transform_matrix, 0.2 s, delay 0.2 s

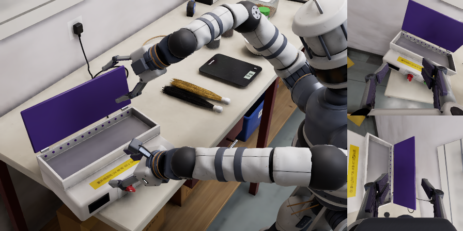R 592 -150 308, 71 -34 -62, 36 -58 73, 80. L 599 54 186, 55 -61 -57, -59 -77 25, 80. Camera 623 809 943, -15 -77 -62, -98 19 0
right matrix: 0.604 0.360 0.711 0.592 0.742 -0.580 -0.337 -0.150 0.291 0.731 -0.618 0.308; gripper: 0.080
left matrix: 0.594 -0.587 0.550 0.599 -0.195 -0.768 -0.610 0.054 0.781 0.255 -0.571 0.186; gripper: 0.080

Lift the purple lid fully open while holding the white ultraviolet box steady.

right matrix: 0.605 0.361 0.710 0.592 0.742 -0.580 -0.337 -0.150 0.290 0.730 -0.619 0.305
left matrix: 0.595 -0.587 0.549 0.600 -0.195 -0.768 -0.610 0.054 0.780 0.256 -0.572 0.184; gripper: 0.081
